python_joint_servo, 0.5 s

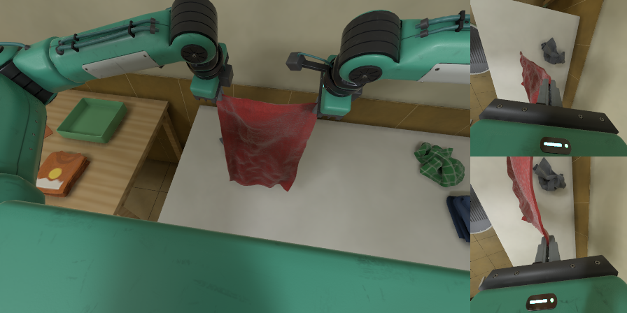R joints 108 41 -100 127 78 -81 -2, 519 -134 1333, 40 0 -92, 92 -2 40, 3. L joints 82 37 -72 124 69 -100 164, 528 113 1335, 39 -4 -92, 91 -11 39, 3. Torso joints 913. Base. Head 9 57. Camera 125 10 1690, 53 8 -84, 15 -99 0
right.servo_j([1.878, 0.715, -1.750, 2.209, 1.360, -1.421, -0.036])
right.gripper.move(0.003)
left.servo_j([1.434, 0.652, -1.254, 2.169, 1.202, -1.737, 2.867])
left.gripper.move(0.003)
torso.move(0.913)
base.move(0.000, 0.000, 0.000)
head.move(0.148, 1.000)

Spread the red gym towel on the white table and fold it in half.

right.servo_j([1.879, 0.715, -1.750, 2.210, 1.358, -1.421, -0.036])
left.servo_j([1.434, 0.652, -1.254, 2.169, 1.203, -1.738, 2.868])
left.gripper.move(0.004)
head.move(0.147, 1.000)
